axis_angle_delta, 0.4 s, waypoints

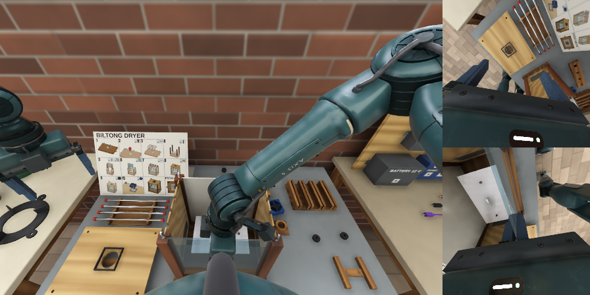R 288 8 253, 0 10 -99, -100 2 0, 4. L 390 389 372, 0 0 -100, 63 -77 0, 110. Base. Head 0 40. Camera 114 0 712, 77 0 -64, 0 -100 0

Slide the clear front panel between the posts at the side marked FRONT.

right rotation: 0.91 -0.20 -0.35 0.1; gripper: 2.2
left position: 0.0 0.0 0.0
base: 0.0 0.0 0.0
head: 0.1 0.0
